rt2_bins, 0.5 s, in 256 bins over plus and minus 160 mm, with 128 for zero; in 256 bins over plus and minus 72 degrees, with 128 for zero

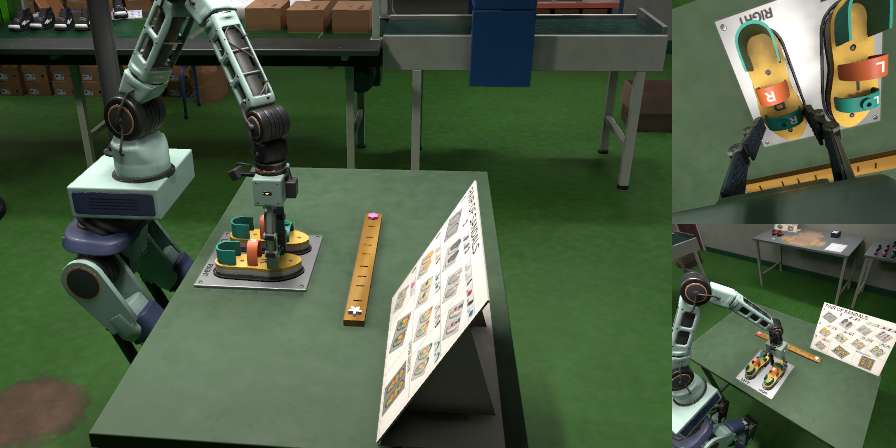R 399 -236 881, 0 0 -100, 0 100 0, 69. Base. Camera 719 -1611 1616, -12 89 -43, 99 13 -3

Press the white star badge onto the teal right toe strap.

0 134 123 164 128 128 127 127 128 128 128
